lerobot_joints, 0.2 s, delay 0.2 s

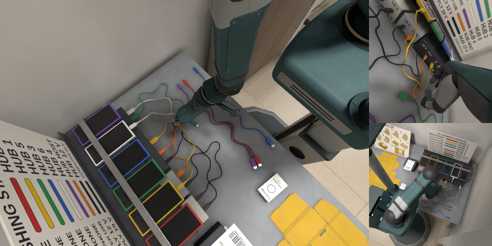R joints -63 57 130 -48 -24, 250 378 75, 27 -1 -96, 13 99 3, 11, tips 17 29 107, 18 65 108, 6 43 74. Torso joints 814. Base. Camera 55 503 719, 27 -16 -95, -64 -77 -5
{"j1.pos": -63.3, "j2.pos": 56.8, "j3.pos": 130.4, "j4.pos": -48.5, "j5.pos": -24.3, "grip.pos": 11, "thumb_x.pos": 17.2, "thumb_y.pos": 28.7, "thumb_z.pos": 106.5, "index_x.pos": 17.8, "index_y.pos": 65.3, "index_z.pos": 107.7, "middle_x.pos": 6.5, "middle_y.pos": 43.3, "middle_z.pos": 74.2, "t1.pos": 814.5, "forward.pos": 0.0, "left.pos": 0.0, "turn_left.pos": 0.0}

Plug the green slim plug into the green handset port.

{"j1.pos": -59.1, "j2.pos": 63.5, "j3.pos": 128.3, "j4.pos": -49.2, "j5.pos": -8.7, "grip.pos": 11, "thumb_x.pos": 17.3, "thumb_y.pos": 28.5, "thumb_z.pos": 106.7, "index_x.pos": 17.3, "index_y.pos": 65.2, "index_z.pos": 107.8, "middle_x.pos": 6.4, "middle_y.pos": 43.2, "middle_z.pos": 74.0, "t1.pos": 814.6, "forward.pos": 0.2, "left.pos": 0.0, "turn_left.pos": 0.0}
